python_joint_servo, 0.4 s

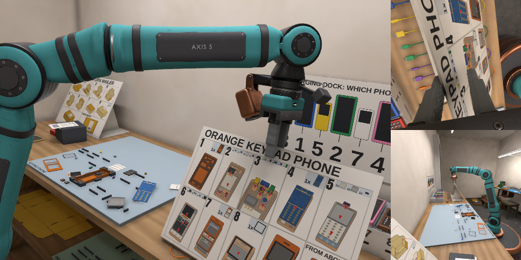R joints 48 12 74 -6 99 -135, 514 -528 265, -14 1 -99, -99 6 14, 30. Base. Camera -113 -776 496, 77 57 -28, 61 -79 5
arm.servo_j([0.829, 0.213, 1.296, -0.100, 1.731, -2.350])
arm.gripper.move(0.030)
base.move(0.000, 0.000, 0.000)

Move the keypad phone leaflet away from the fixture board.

arm.servo_j([0.819, 0.225, 1.291, -0.097, 1.721, -2.339])
arm.gripper.move(0.044)
